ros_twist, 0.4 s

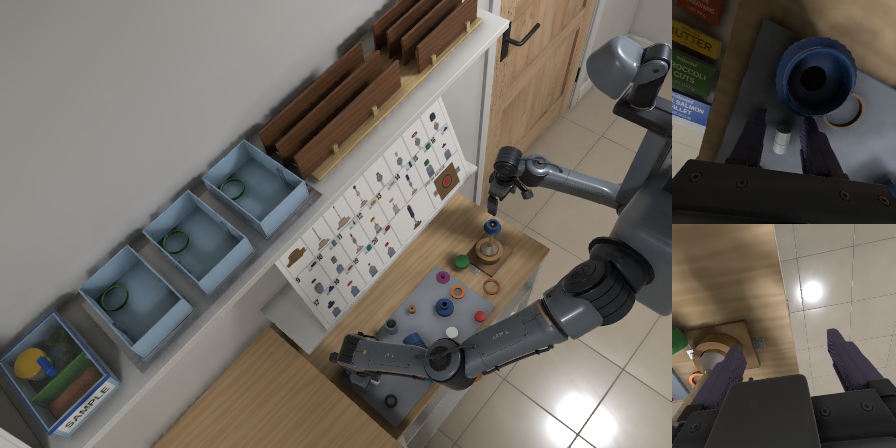R 451 -108 123, 0 0 -100, 0 -100 0, 94. L 428 581 23, -1 0 -100, 25 -97 -1, 39. Base. Camera -17 803 1694, 45 -28 -85, -72 -67 -16

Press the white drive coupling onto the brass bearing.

right_twist: {linear: {x: 0.000, y: 0.000, z: 0.000}, angular: {x: 0.00, y: 0.00, z: 0.00}}
right_gripper: {position: 0.094}
left_twist: {linear: {x: 0.000, y: 0.000, z: -0.001}, angular: {x: 0.00, y: -0.02, z: 0.00}}
left_gripper: {position: 0.000}
cmd_vel: {linear: {x: 0.000, y: 0.000}, angular: {z: 0.000}}
